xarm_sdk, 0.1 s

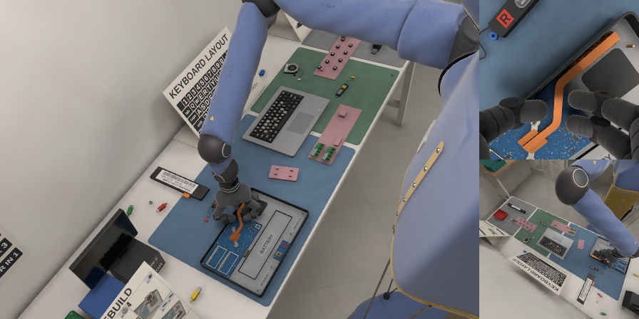R 642 -63 27, -1 -1 -100, -83 -56 2, 21, tips 0 -24 159, 15 19 160, -15 19 160. Base. Camera 207 581 1239, 33 -55 -77, -92 -35 -14
arm.set_servo_cartesian([641.5, -63.0, 27.4, 178.9, -0.2, -55.8])
arm.set_gripper_position(116)
arm.move_thumb(0.0, -24.4, 159.0)
arm.move_index(15.2, 18.9, 159.9)
arm.move_middle(-15.2, 18.9, 159.9)
base.move(0.0, 0.0, 0.0)

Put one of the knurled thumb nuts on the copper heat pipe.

arm.set_servo_cartesian([641.2, -63.1, 38.1, 178.8, -0.2, -55.8])
arm.set_gripper_position(96)
arm.move_thumb(0.0, -21.0, 158.8)
arm.move_index(15.2, 19.3, 160.3)
arm.move_middle(-15.2, 19.3, 160.3)
base.move(0.0, 0.1, 0.0)
